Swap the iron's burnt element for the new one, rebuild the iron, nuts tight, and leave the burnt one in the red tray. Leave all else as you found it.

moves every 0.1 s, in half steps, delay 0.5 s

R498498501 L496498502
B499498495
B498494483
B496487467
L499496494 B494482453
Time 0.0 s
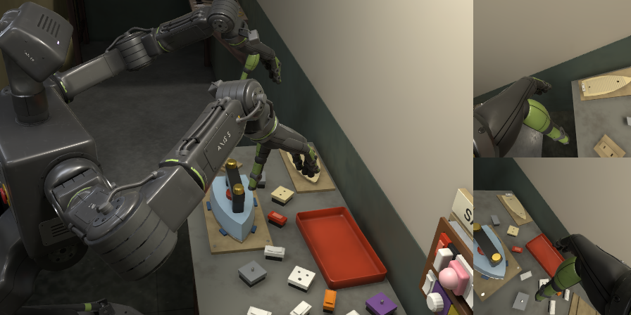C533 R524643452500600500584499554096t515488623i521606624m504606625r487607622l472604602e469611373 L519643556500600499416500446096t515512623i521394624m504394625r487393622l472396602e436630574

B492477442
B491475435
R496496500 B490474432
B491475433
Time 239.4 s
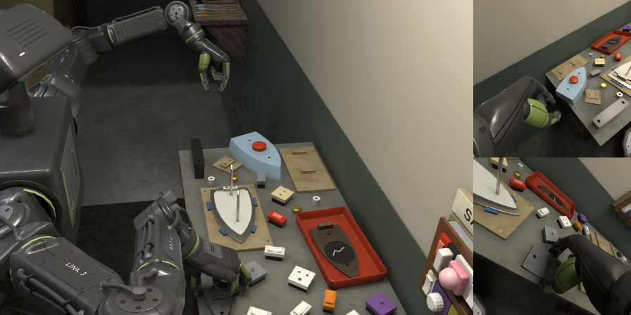C533 R496693425502600500599498516058t515508625i524581625m506580625r490540566l479539560e474625346 L489654575500594466400501504007t516469624i515437625m507457574r490460566l478461559e394634586

Rr500500497l500500498
Rm499481495r500500497l500500498
hold
Rr500501498l500501498
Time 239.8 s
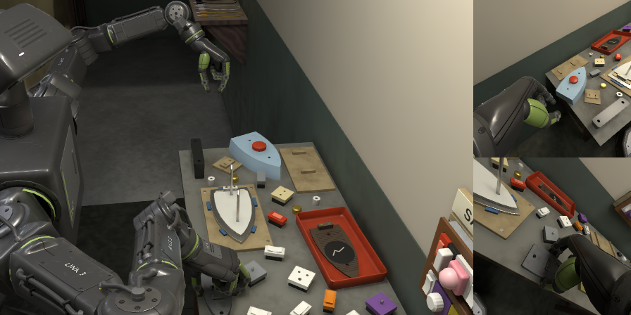C533 R496693425501600500599499516052t515512624i524580625m506579625r490540563l479539557e474625346 L489653575500594466400501504007t516469624i515437625m507457574r490460566l478461559e394634586

hold
hold
R501488497r499501499l500501499
R501474497
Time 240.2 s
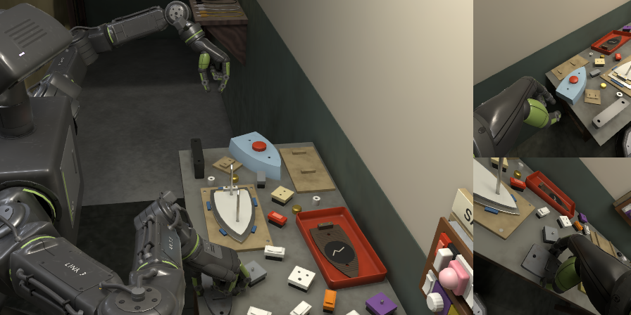C533 R496693425501600500599499516052t515512624i523579625m506578625r491540559l479539553e474625346 L489653575500594466400501504007t516469624i515437625m507457574r490460566l478461559e394634586

R502456499
R498442501t502538490r500501499l500501499e485466496
R497446499e485468496
R499460498e489482494
Re495490498
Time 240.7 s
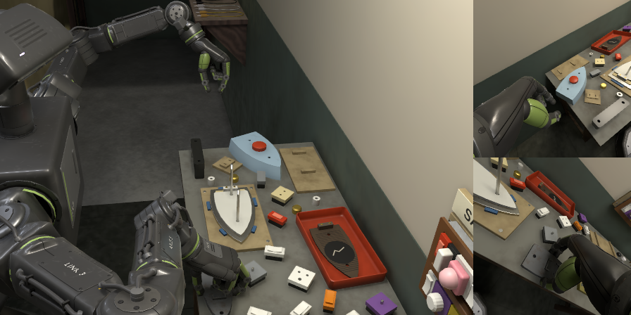C533 R496691425501600500599499516052t515512625i523579625m506578625r490541557l478541551e474624346 L489654575500594466400501504007t516469624i515437625m507457574r490460566l478461559e394634586

R499492498
hold
hold
hold
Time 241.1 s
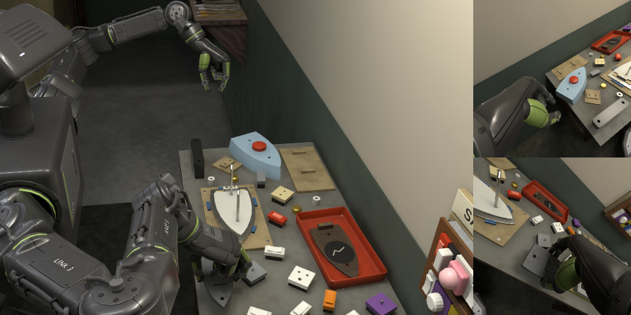C533 R496681425502600500599498516052t515512625i523579625m506578625r490542556l478542551e471618345 L489653575500594466400501504007t516469624i515437625m507457574r490460566l478461559e394634586

hold
R499484498
R499470498
R499448498
R500430500
R502418510
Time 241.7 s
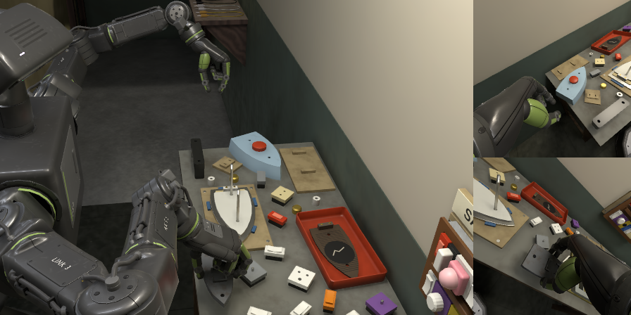C533 R496680425501600500599499516052t515512625i523579625m506578625r490542556l478542550e471618345 L489654575500594466400501504007t516469624i515437625m507457574r490460566l478461559e394634586

R502420525e499452527
R506438550e516446552
R510460572e536454576
R511480589e545460594
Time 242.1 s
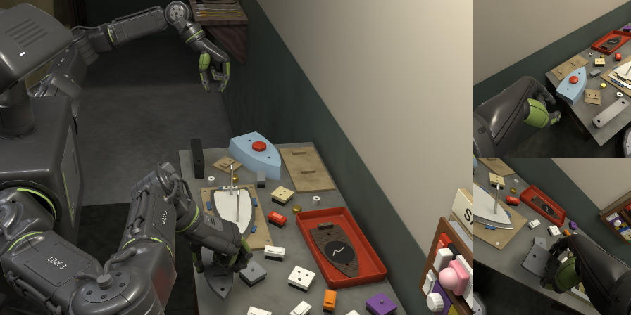C533 R496672425501600500599498516052t515512625i523579625m506578625r490542556l478542550e468614344 L489654574500594466400501504007t516469624i515437625m507457574r490460566l478461559e394634586

R511492595500502500500e545466603
R512496597e538474606
R510496596500500500500e531482605
R509496594e525488601
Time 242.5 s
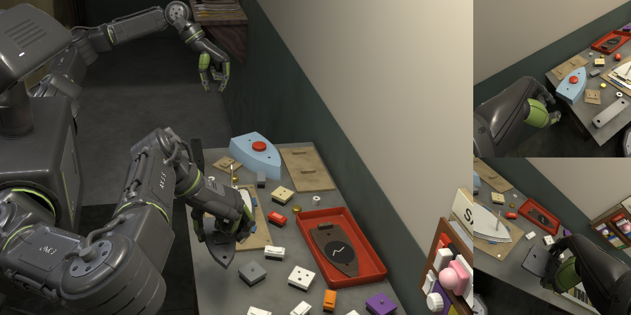C533 R497658434501600500599499516052t515512625i523579625m506578625r490542556l478542550e472603354 L489653574500594466400501504007t516469624i515437625m507457574r490460566l478461559e394634586

R510496596500500500500e518492601
R511496594e512498597
R509496590e505500592
R507498571502502499500
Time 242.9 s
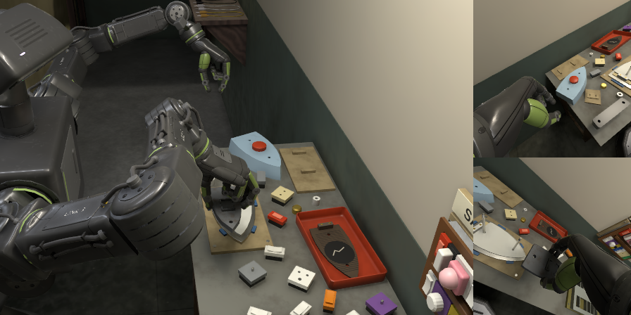C533 R500657455501600500599499515052t515512625i523579625m506578625r490542556l478542550e481598377 L489654575500594466400501504007t516469624i515437625m507457574r490460566l478461559e394634586

R505504550
R503512527
R501516508
R500508500
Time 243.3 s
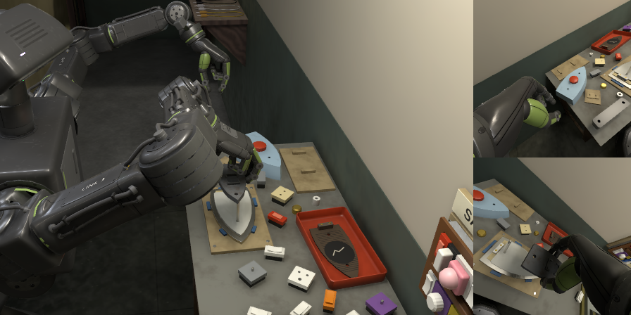C533 R502657474500600499599500515052t515512625i523579625m506578625r490542556l478542550e483597394 L489654575500594466400501504007t516469624i515437625m507457574r490460566l478461559e394634586

R497500499
hold
hold
hold
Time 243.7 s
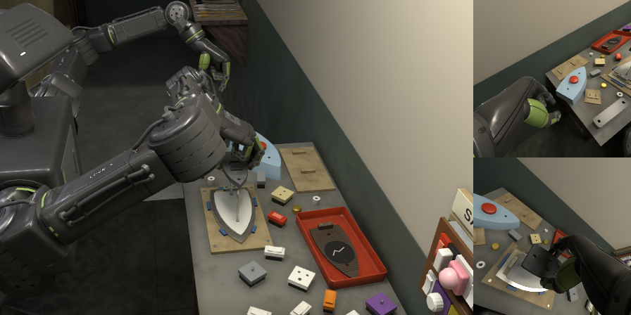C533 R504660487500600499599500514052t515512625i523579625m506578625r490542556l478542550e484599407 L489654575500594466400501504007t516469624i515437625m507457574r490460566l478461559e394634586

hold
R498494496
hold
R497494497
hold
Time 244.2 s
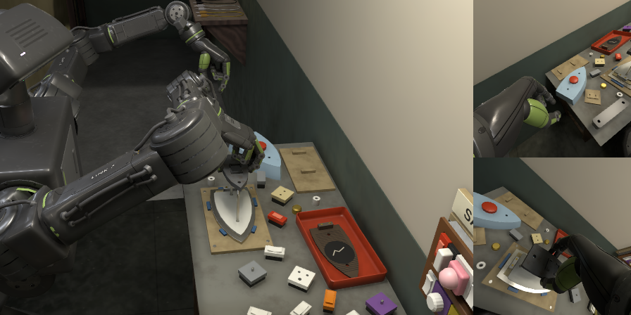C533 R504661487500600499599500514052t515512625i523579625m506578625r490542556l478542550e484599407 L489654575500594466400501504007t516469624i515437625m507457574r490460566l478461559e394634586

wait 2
R497498499
R497502499
R497504499
R498504496
R498504496
R498502496
hold
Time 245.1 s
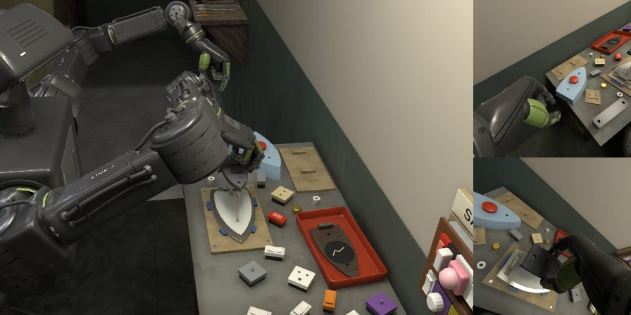C533 R504662487500600499599500514052t515512625i523579625m506578625r490542556l478542550e485600407 L489654575500594466400501504007t516469624i515437625m507457574r490460566l478461559e394634586

hold
hold
R497500499
R497506499
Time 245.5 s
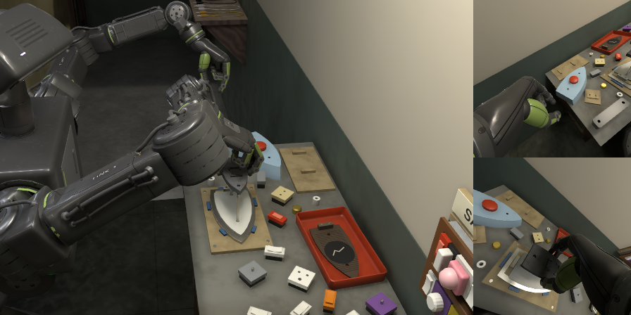C533 R504664487500600499599500514052t515512625i523579625m506578625r490542556l478542550e485600408 L489654575500594466400501504007t516469624i515437625m507457574r490460566l478461559e394634586

R499510498
R499508498
R498504496
hold
hold
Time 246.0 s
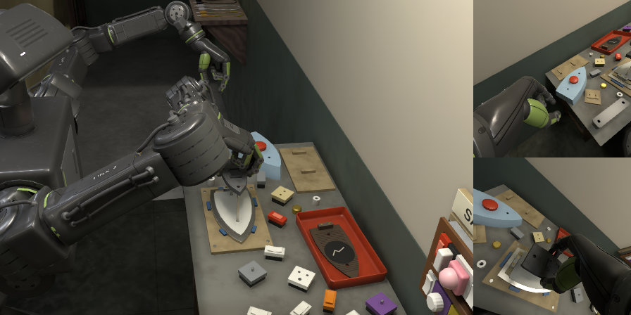C533 R503665487500600499599500514052t515512625i523579625m506578625r490542556l478542550e485601408 L489654575500594466400501504007t516469624i515437625m507457574r490460566l478461559e394634586

hold
R499504498
R499514498
R497528497e504510509
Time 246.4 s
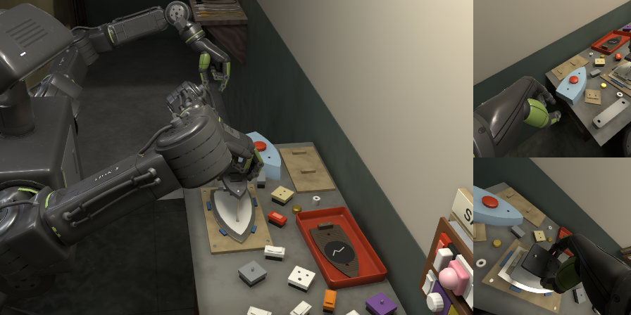C533 R504667487500600499599500514052t515512625i523579625m506578625r490542556l478542550e486602408 L489654575500594466400501504007t516469624i515437625m507457574r490460566l478461559e394634586

R497538497e505514511
R497544499e507520512
R499542498e509522511
R499536498e507518510
R498530496e505516511
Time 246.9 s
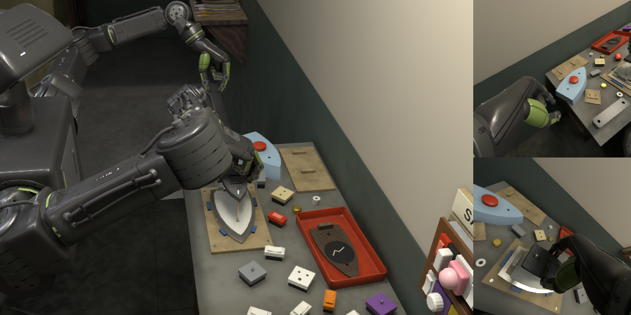C533 R504669487500600499599500514052t515512625i523579625m506578625r490542556l478542550e486603408 L489654575500594466400501504007t516469624i515437625m507457574r490460566l478461559e394634586

R497520497t504538490i499480497r500501500e503512507
R497512499e502508505
R499504498e502504504
R499498498e501500502
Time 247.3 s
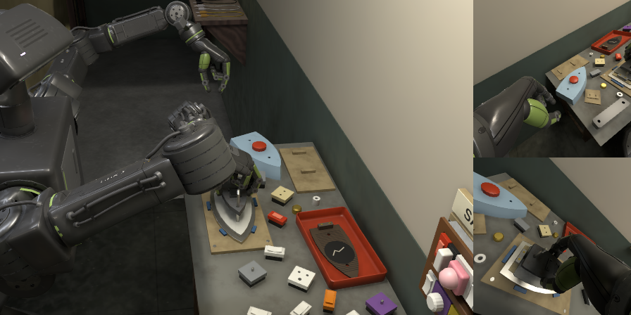C533 R504680487500600499599500514052t515512625i523579625m506578625r490542556l478542550e488608411 L489653575500594466400501504007t516469624i515437625m507457574r490460566l478461559e394634586

Re499500503
hold
hold
Lt499505501i500493501m499500504
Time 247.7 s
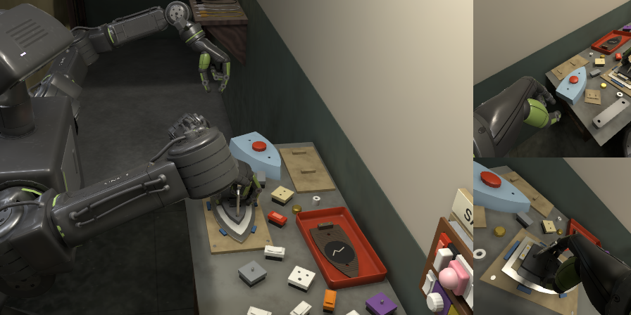C533 R503685487500600499599500514052t515512625i524579625m506578625r490543556l478542550e489610412 L489654575500594466400501504007t516469624i515437625m507457574r490460566l478461559e394634586

Lt499518502i501480502m499498520
Lt499532501i503468501m498478542
Lt500536498i507469499m499445544
Lt501526496i506477496m501446527
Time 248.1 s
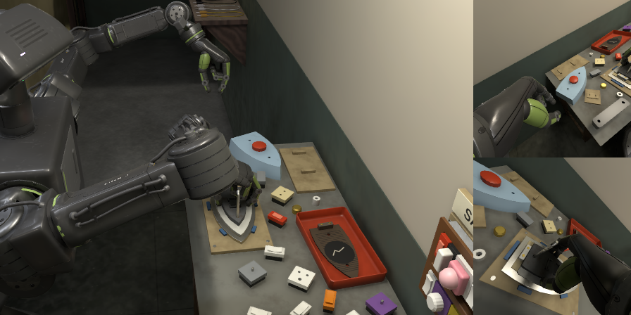C533 R503685487501600499599499514052t515512625i524579625m506578625r490543556l478542550e489610412 L489654575500594466400501504007t516469624i515437625m507457574r490460566l478461559e394634586

Li505489497m502460508
Lm501483500
hold
Lt500501500m500497500
